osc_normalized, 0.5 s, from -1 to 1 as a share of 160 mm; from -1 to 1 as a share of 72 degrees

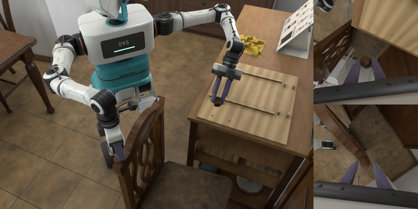R 613 -174 1030, 2 5 -100, 100 -6 2, 52. L 457 336 933, 37 -45 -81, 32 88 -34, 36. Base. Camera 1206 -239 1880, -64 24 -73, 37 93 -3

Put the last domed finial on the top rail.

[-0.020, -0.015, -0.001, -0.038, 0.015, 0.003, 0.20, -0.042, -0.339, 0.108, -0.127, 0.235, 0.125, 1.00, 0.000, 0.000, 0.000]
